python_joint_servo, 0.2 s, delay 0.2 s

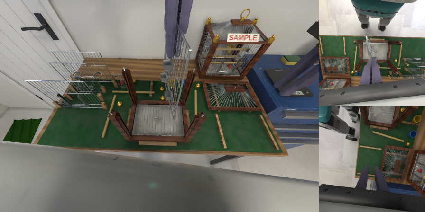R joints 126 64 -108 109 -70 99 -51, 403 -318 1102, 0 1 -100, 100 9 0, 20. L joints 126 13 -87 87 -54 102 -86, 367 8 1215, -1 0 -100, -26 96 0, 3. Torso joints 395. Base. Head 7 57. Camera 139 8 1350, 54 7 -84, 12 -99 0
right.servo_j([2.203, 1.112, -1.879, 1.895, -1.225, 1.731, -0.893])
right.gripper.move(0.020)
left.servo_j([2.205, 0.223, -1.519, 1.517, -0.944, 1.778, -1.497])
left.gripper.move(0.003)
torso.move(0.395)
base.move(0.000, 0.000, 0.000)
head.move(0.122, 0.998)

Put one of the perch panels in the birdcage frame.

right.servo_j([2.203, 1.110, -1.879, 1.896, -1.224, 1.731, -0.890])
left.servo_j([2.232, -0.066, -1.502, 1.146, -1.009, 1.829, -1.716])
left.gripper.move(0.000)
head.move(0.120, 0.998)
